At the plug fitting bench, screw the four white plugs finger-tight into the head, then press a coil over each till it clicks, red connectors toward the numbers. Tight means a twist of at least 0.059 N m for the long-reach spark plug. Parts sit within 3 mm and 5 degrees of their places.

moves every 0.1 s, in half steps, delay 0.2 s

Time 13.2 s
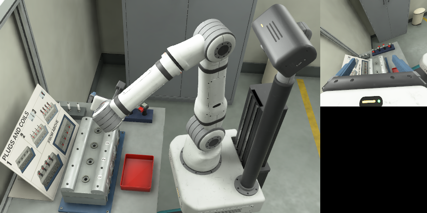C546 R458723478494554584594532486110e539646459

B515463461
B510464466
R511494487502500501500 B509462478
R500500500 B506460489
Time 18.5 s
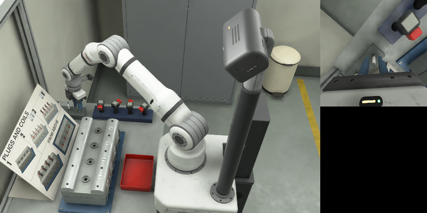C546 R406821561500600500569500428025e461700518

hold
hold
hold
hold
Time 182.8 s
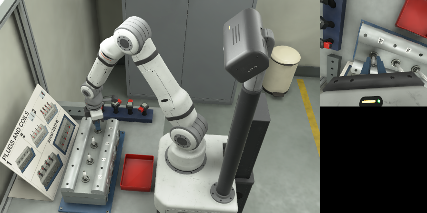C546 R437801512500600500543500410017e481663489

R500500500500380500500
R500500500500380500500
R502500501500382500500
R500500500500388500483
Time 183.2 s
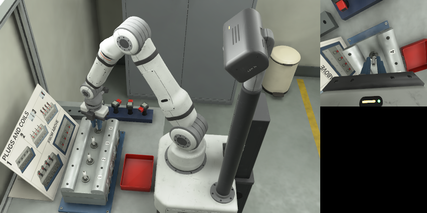C546 R437801512500600500596500471017e481663489

R500500500500426500500
R501498498500468500500
hold
hold
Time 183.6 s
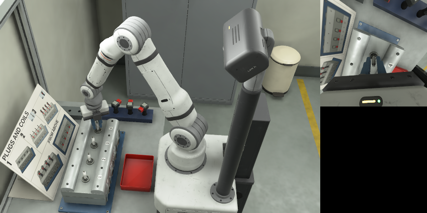C546 R437801512500600500591500542015e481663489

hold
hold
hold
R500500500500546500500
R500500500500592500500
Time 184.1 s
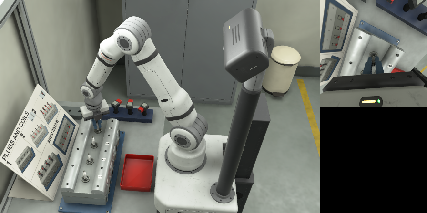C546 R437801512500600500590500544009e481663489

R500500500500618500500
R500500500500618500500
R500500500500620500500
R500500500500620500500
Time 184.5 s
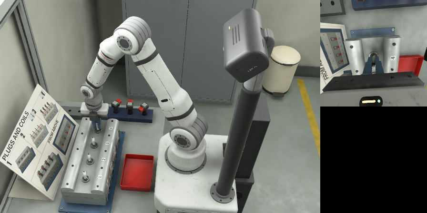C546 R437801512500600500599500485009e481663489

R500500500500620500500
R500500500500620500500
R500500500500620500500
R500500500500620500500
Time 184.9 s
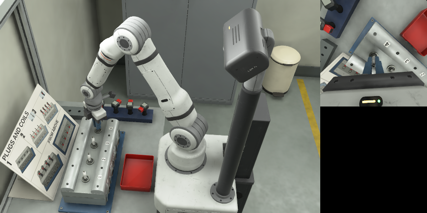C546 R437801512500600500555500417009e481663489

R500500500500618500500
R500500500500618500500
R501500498499620502500
R501500498499620502500
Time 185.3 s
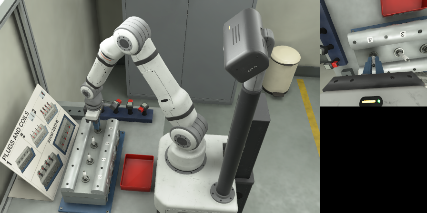C546 R437801512500600500476500403009e481663489

R501500498500620500500
R501500498500620500500
R501500498499620502500
R501500498499620502500
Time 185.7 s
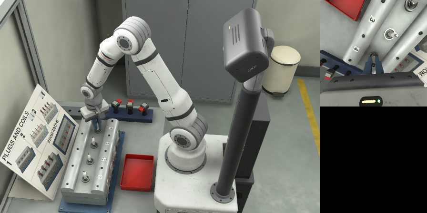C546 R437801512500600500412500453009e481663489

R501500498500620500500
R501500498500620500500
R501500498499620502500
R501500498499620502500
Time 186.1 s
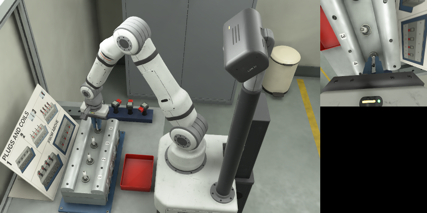C546 R437801512501600500406500534009e481663489

R501500498500618500500
R500500500500618500500
R500500500500620500500
R500500500500612500514
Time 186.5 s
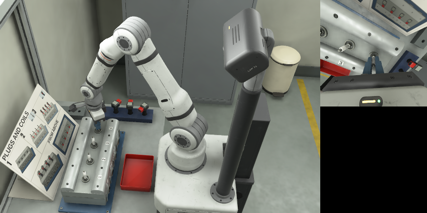C546 R437801512501600500471500596009e481663489

R500500500502572501508
R500500500502522501500
R500500500500458500500
R500500500500410500500
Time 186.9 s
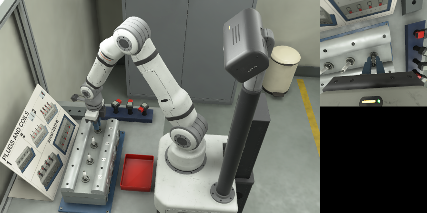C546 R437801512500600500523500597017e481663489

R500500500500386500500
R500498500500382500500
R500498500500380500500
R500500500500380500500
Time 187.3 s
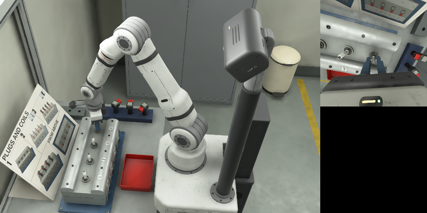C546 R437801512500600500464500593017e481663489

R500500500500380500500
R500500500500380500500
R500500500500382500500
R500500500501382498500
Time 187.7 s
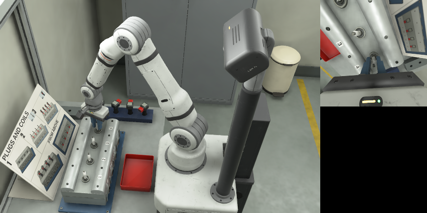C546 R437801512500600500407500536017e481663489

R500500500501380498500
R500498500500380500500
R500498500500380500500
R500500500500382500500
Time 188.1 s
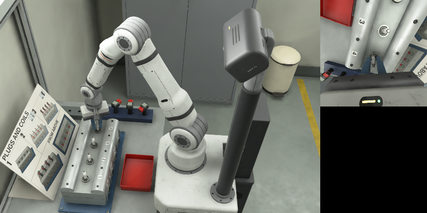C546 R437801512500600500411500455017e481663489

R500500500500382500500
R500500500500380500500
R500500500502380501500
R501500498502380501500
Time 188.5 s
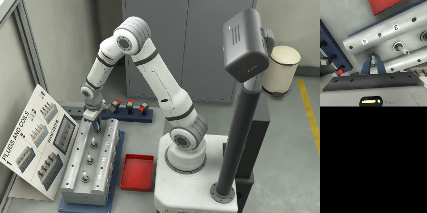C546 R437801512500600500472500404017e481663489

R500500500501382498500
R500498500501382498500
R500500500500380500500
R501500498500380500500
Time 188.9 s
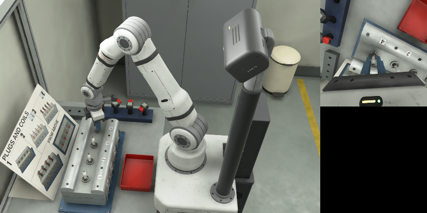C546 R437801512500600500552500415017e481663489

R502500501500380500500
R500500500500380500500
R500500500500382500500
R500498500502388501483
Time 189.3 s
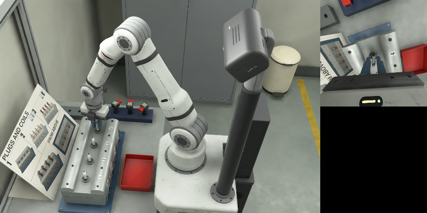C546 R437801512500600499598500482017e481663489

R500498500502426501500
R500500500500468500500
R500500500
hold
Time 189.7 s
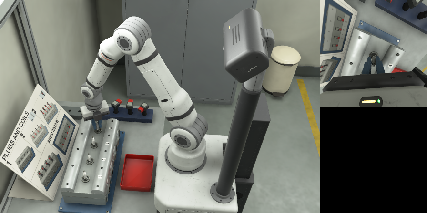C546 R437801512500600500590500544010e481663489

hold
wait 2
R500500500500546500500
R500500500500592500500
R500500500500618500500
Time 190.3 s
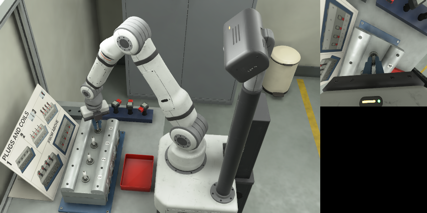C546 R437801512500600500590500543009e481663489

R500500500500620500500
R500500500499620502500
R500500500499618502500
R500500500499620502500
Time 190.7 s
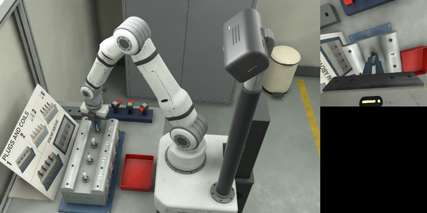C546 R437801512500600500593500465009e481663489

R500500500499620502500
R500500500499620502500
R500500500499620502500
R501498498499620502500
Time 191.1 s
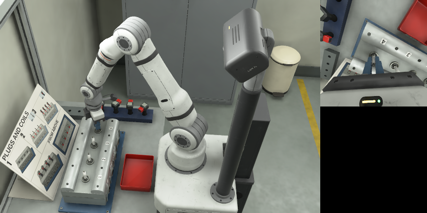C546 R437801512500600500537500407009e481663489

R501498498499620502500
R501496498499620502500
R501494498502620501500
R501492498502618501500
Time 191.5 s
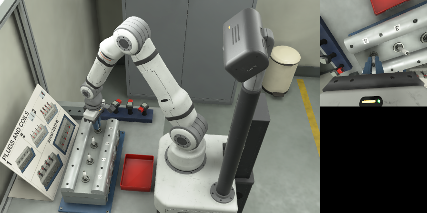C546 R437801512500600500456500410009e481663489

R501492498501618503500
R501490498501620503500
R501490498500620500500
R501488498500620500500
